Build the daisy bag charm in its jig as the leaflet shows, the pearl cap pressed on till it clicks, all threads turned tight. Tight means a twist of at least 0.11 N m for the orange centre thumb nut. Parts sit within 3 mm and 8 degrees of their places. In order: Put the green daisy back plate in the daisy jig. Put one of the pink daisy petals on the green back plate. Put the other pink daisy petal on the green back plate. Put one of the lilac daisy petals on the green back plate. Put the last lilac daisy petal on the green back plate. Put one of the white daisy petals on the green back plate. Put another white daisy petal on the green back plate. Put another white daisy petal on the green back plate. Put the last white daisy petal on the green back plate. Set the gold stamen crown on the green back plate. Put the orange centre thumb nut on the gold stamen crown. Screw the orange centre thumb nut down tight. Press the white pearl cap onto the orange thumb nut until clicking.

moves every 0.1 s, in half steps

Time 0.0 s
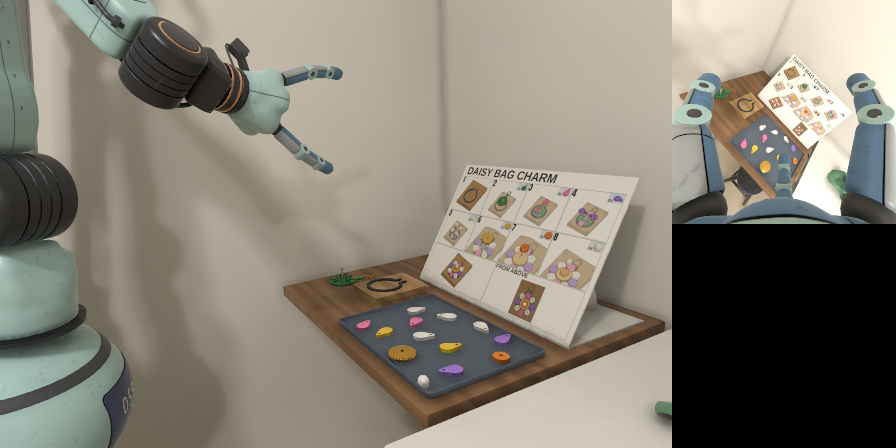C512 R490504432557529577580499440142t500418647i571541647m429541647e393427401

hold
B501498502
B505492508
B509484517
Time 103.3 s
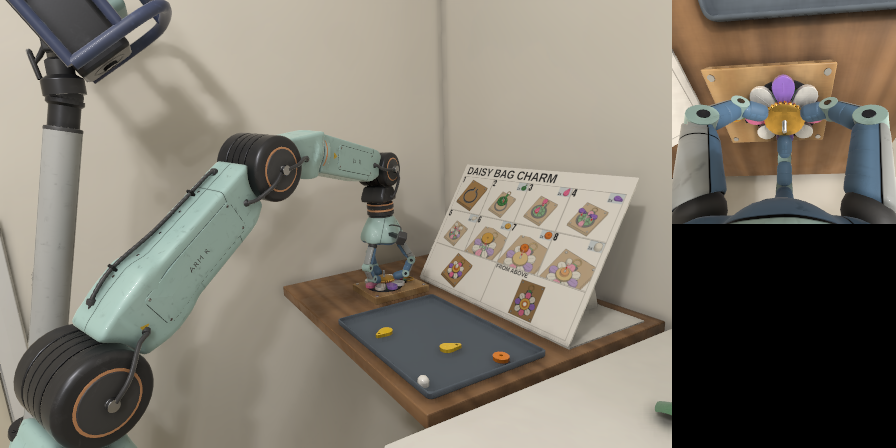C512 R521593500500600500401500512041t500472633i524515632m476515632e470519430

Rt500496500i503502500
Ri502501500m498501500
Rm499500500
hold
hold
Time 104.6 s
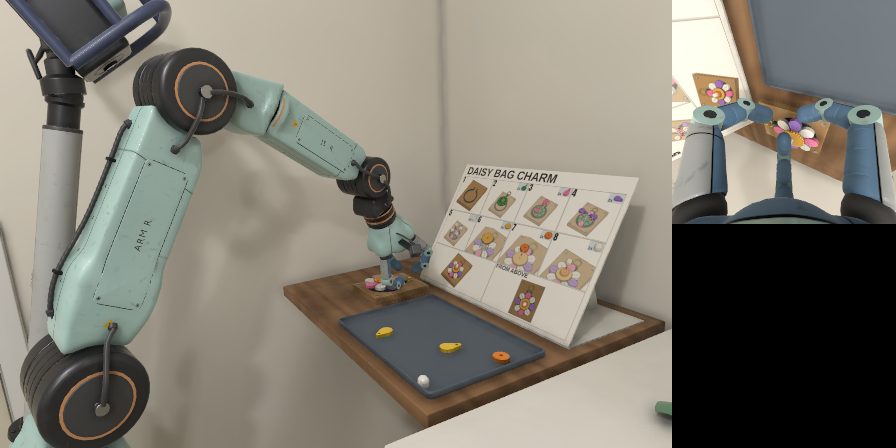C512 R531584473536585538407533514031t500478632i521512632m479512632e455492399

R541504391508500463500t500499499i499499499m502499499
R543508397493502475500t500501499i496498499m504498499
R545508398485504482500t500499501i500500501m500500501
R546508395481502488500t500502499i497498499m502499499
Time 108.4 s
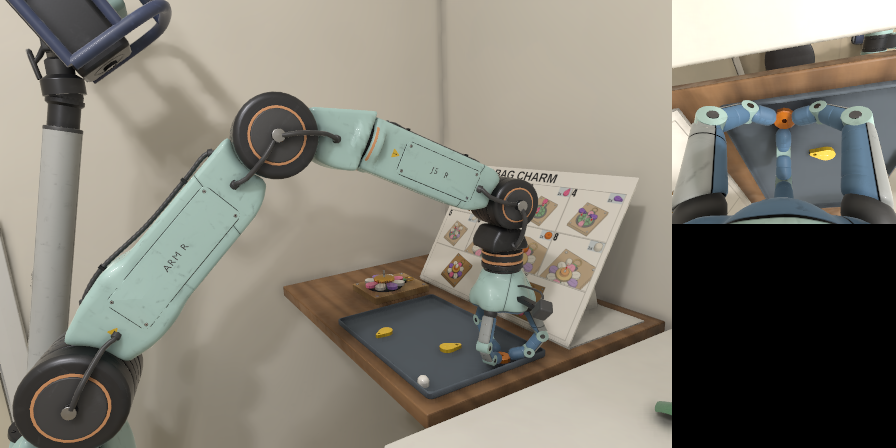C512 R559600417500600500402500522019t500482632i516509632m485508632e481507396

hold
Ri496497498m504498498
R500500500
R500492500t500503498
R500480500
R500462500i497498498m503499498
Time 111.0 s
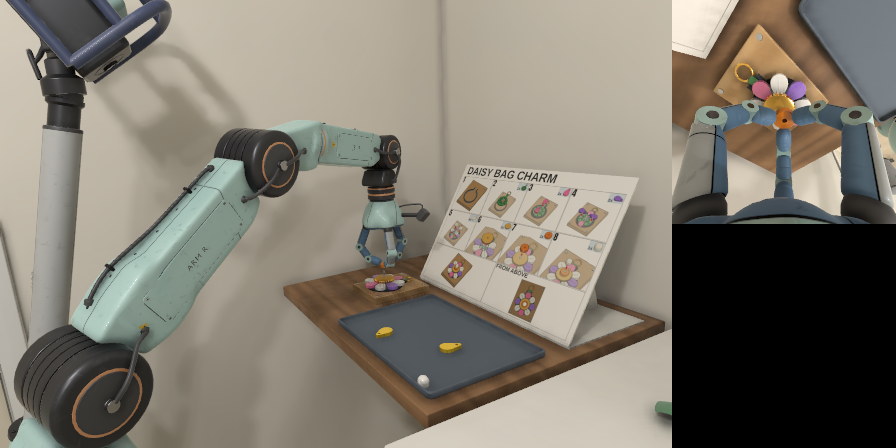C512 R521584498500600500424500435019t500482632i516509632m485508632e470517429

R495510515501496502500
R498508507
hold
hold
hold
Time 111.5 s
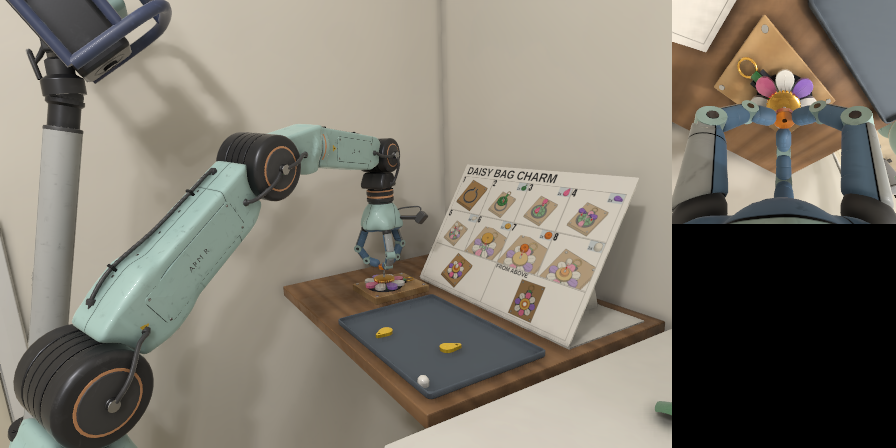C512 R521586499499600500425499434019t500482632i516509632m485508632e470519430

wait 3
R500502500
R501506502
R503510501
R503512501499500498500
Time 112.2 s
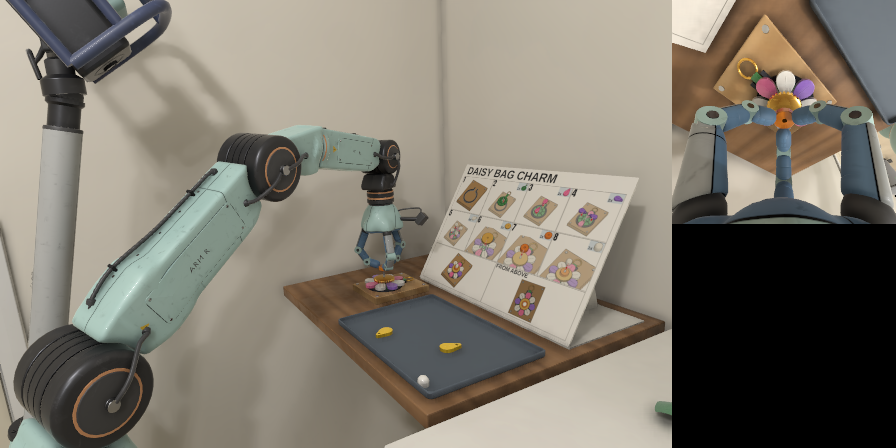C512 R521587500499600500425499434019t500482632i516509632m485508632e470519431

R500512500
R500498500500500500500i496497498m503498499
hold
hold
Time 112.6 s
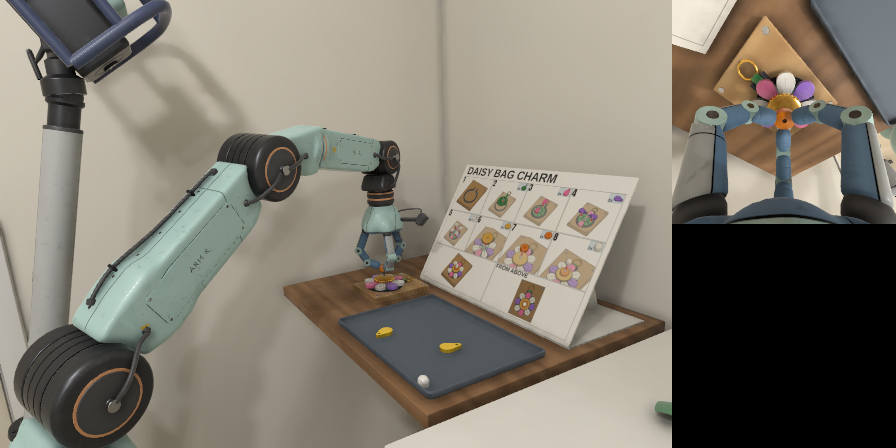C512 R521587500500600500425500434019t500482632i516509632m485508632e470519431

hold
hold
hold
R500496500i497498498m502499499
R500492500
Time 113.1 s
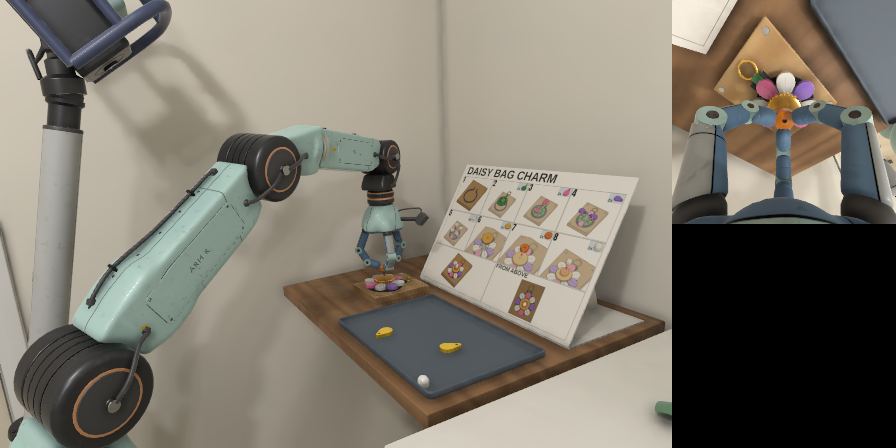C512 R521587500500600500425500434019t500482632i516509632m485508633e470519430

hold
R498496501
hold
R500500500
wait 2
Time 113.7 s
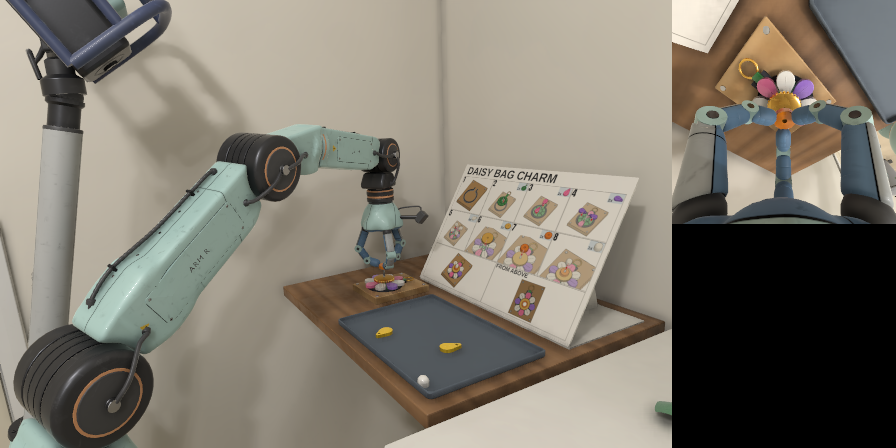C512 R521586500500600500425500434019t500482632i516509632m485508633e470519430

hold
R500502500
R498506501
R496510501
R496510501
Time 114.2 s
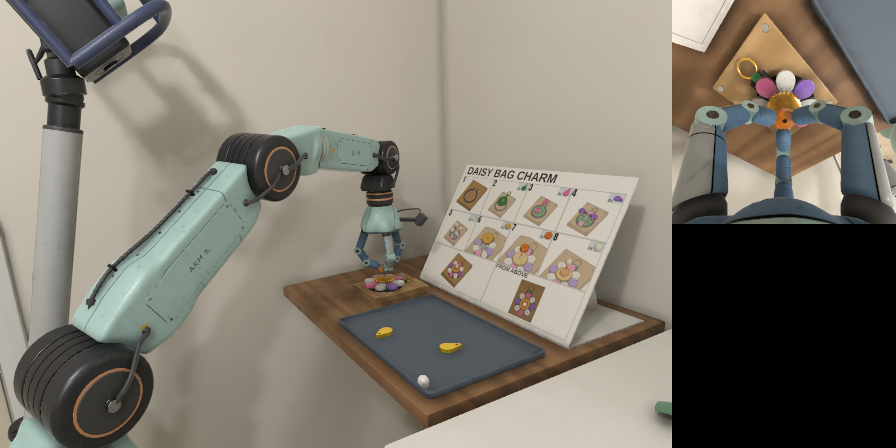C512 R520587500500600500425500434019t500482632i516509632m485508633e470519431

R498510501
R501512502
R501512502
R500512500
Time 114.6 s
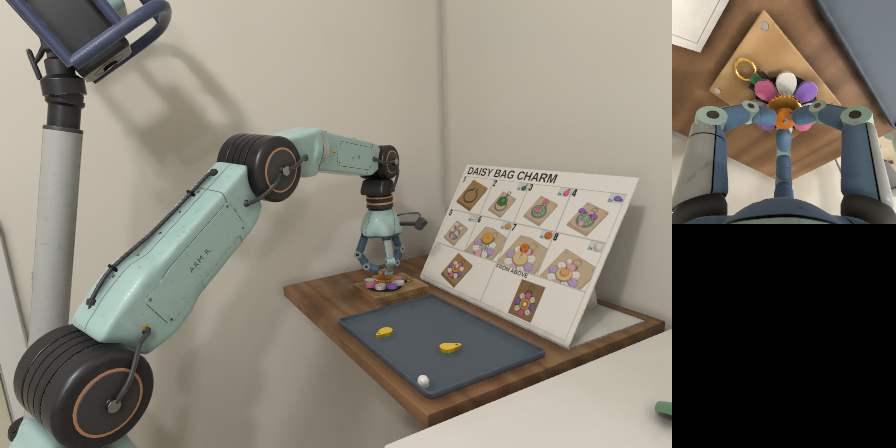C512 R520590500500600500425500434019t500482632i516509633m485508633e470519431

R500510500
R500506500
R500500500i495498498m503498498
hold
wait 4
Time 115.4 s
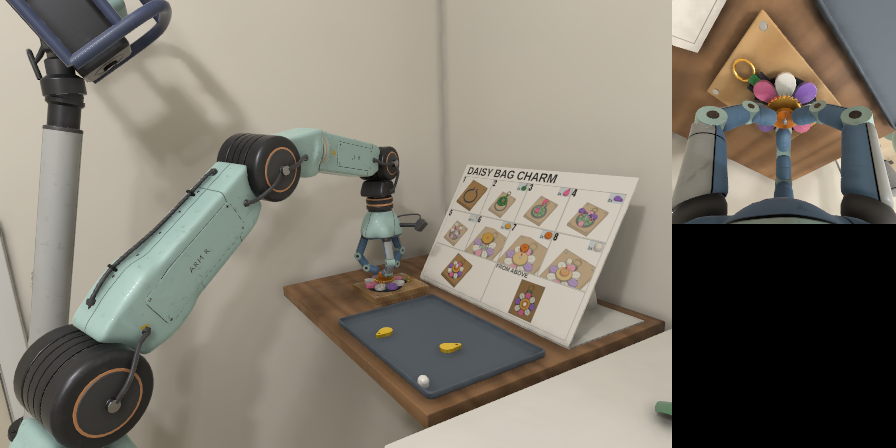C512 R520590500500600500425500434019t500482631i516509632m485508633e470519431

R501502502502528499500t500503498i494497496m505497497
R501502502502560499500
R501502502500588500500t500504498i493497496
R501502502500608500500i492496496m506496497
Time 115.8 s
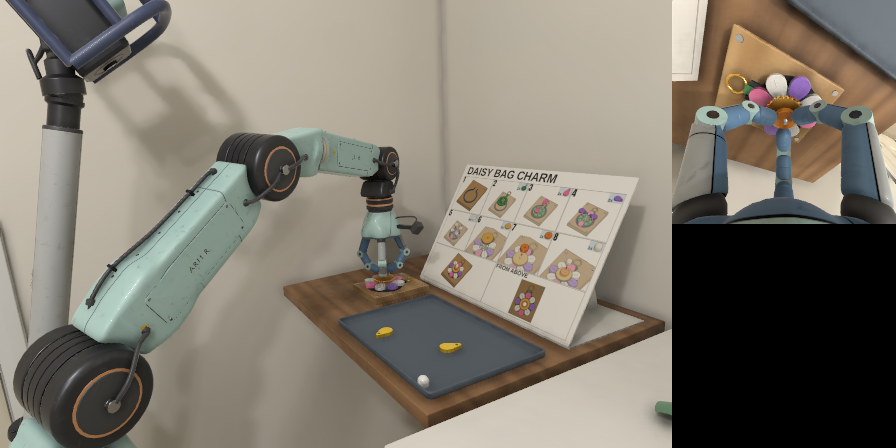C512 R520590500500600500405500468019t500482631i516509632m485508633e470519431

R498502501502616499500
R498502501502620499500
R499502503500618500500m506497496
R499502503500620500500
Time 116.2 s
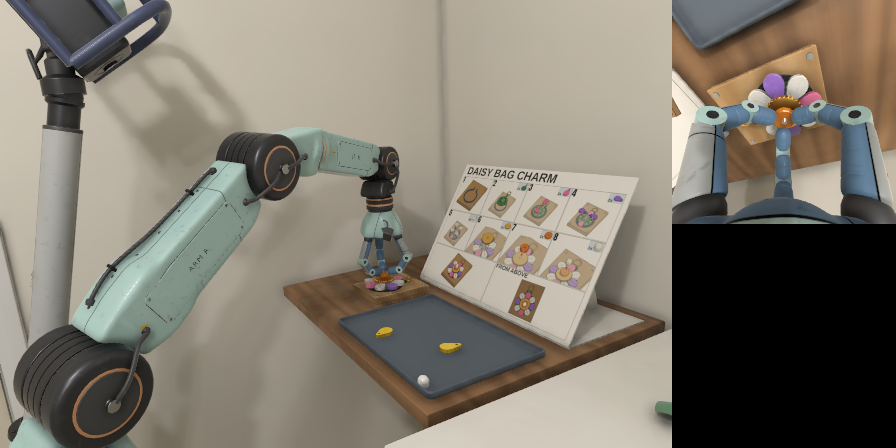C512 R521590500500600501410500543019t500482632i516509632m485507633e470519430

R498504501500620500500
R498504501500620500500
R499502503500620500500
R499502503502618499500
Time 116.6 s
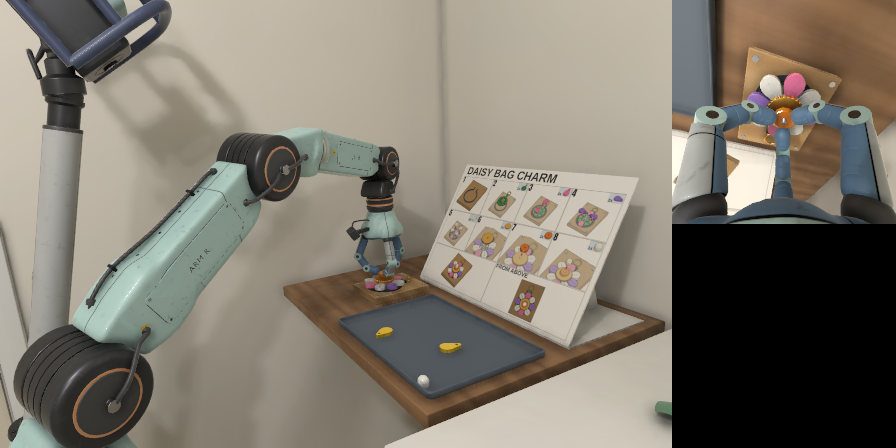C512 R521590500500600500488500599019t500482632i516508632m485507633e470519431

R497504503502618499500
R497504503502618499500
R499504503502618499500
R499502503502618499500
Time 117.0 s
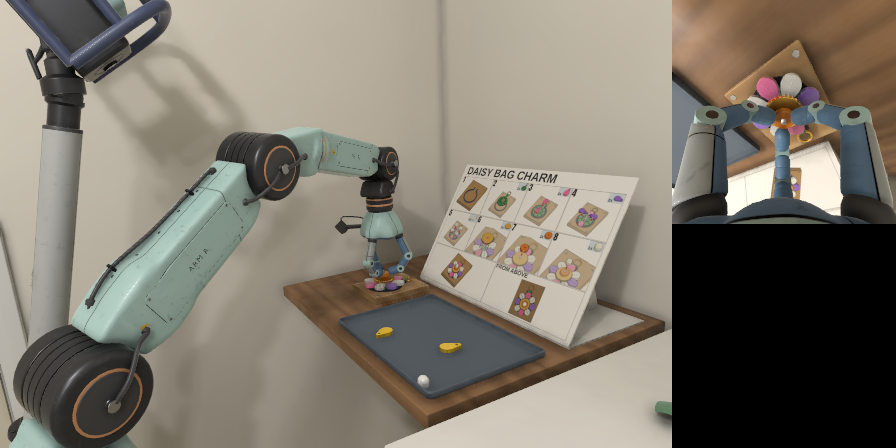C512 R521590500501600500569499573019t500481632i515508632m484507633e470519430

R499502503503618501500
R500504504503618501500
R499504503500618500500
R499504503500620500500
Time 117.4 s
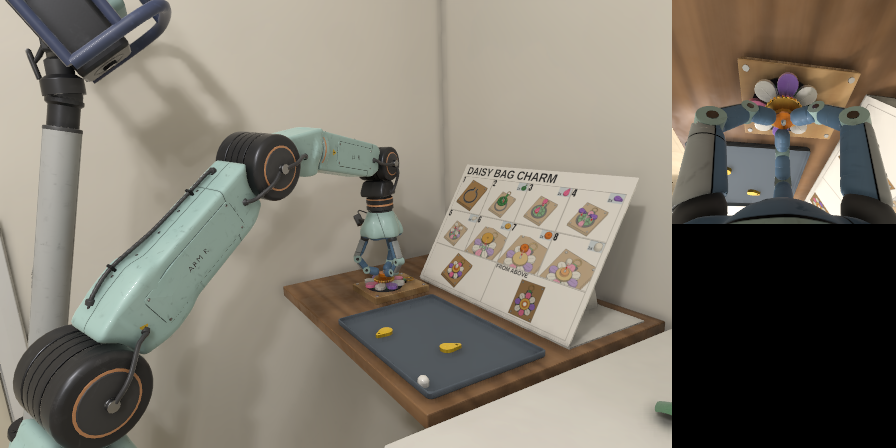C512 R521590500500600500600500494019t500482632i515508632m484507633e470519430

R500502504502620499500
R499502503502618499500
R499502503502620499500i495497496m508498496
R499502503502620499500
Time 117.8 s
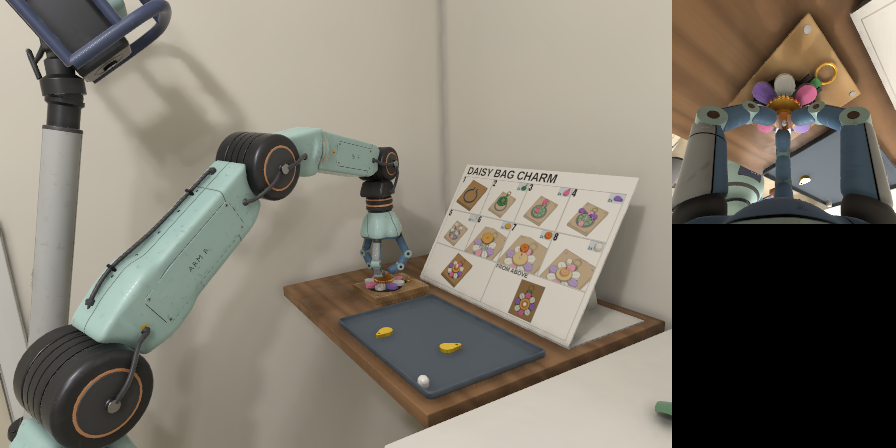C512 R520590500501600500557500418019t500482632i515509632m484508633e470519430

R499502503502618499500
R499502503503614501500t500503498i495498497m506497497
R501502502501598502500t500501499i498499499m502499499
R501502502500570500500t500498500i500501500m498500500
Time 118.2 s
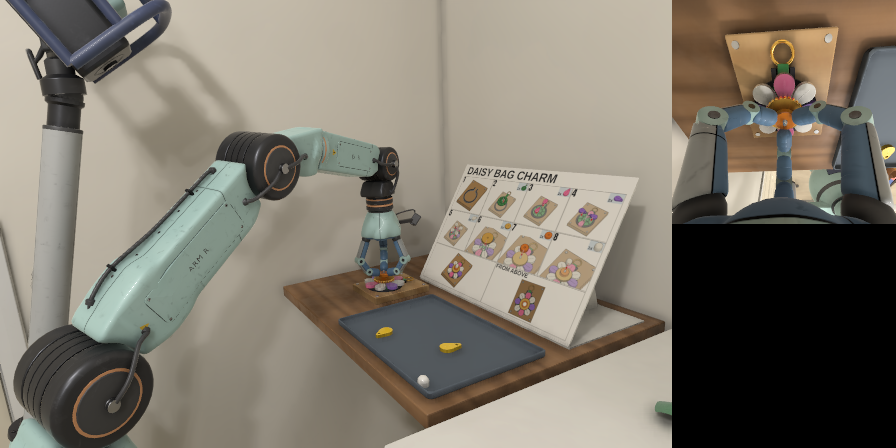C512 R520590500500600501480501402019t500483632i516509632m485509633e470519430

R499502503500514500500t500496500i502501500m496501500
R498502501500458500500i502501500
R500502500500416500500m498501500
R500500500500390500500
